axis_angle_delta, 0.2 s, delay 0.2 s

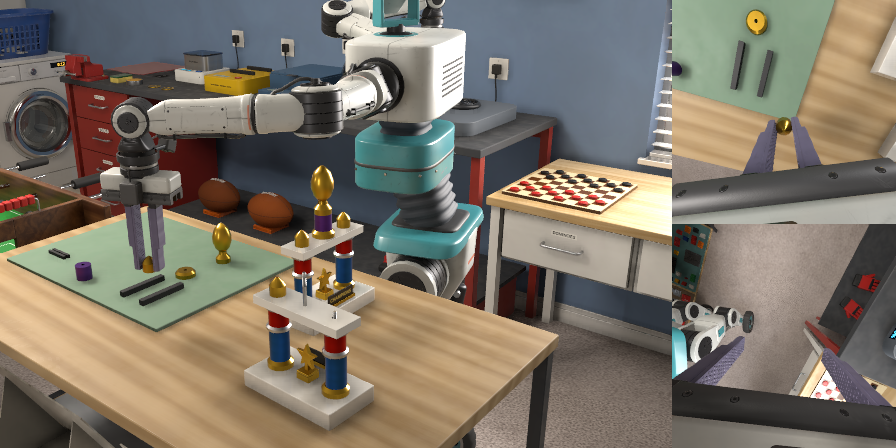R 138 -507 1093, 0 0 -100, 0 -100 0, 128. L 288 673 980, 0 1 -100, -99 -16 0, 25. Base. Camera -508 1646 1506, 38 -85 -35, -92 -40 -1

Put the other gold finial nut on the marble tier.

right position: 0.0 0.0 0.0
left position: -8.4 2.4 2.9; rotation: -0.01 0.00 1.00 17.5; gripper: 0.1
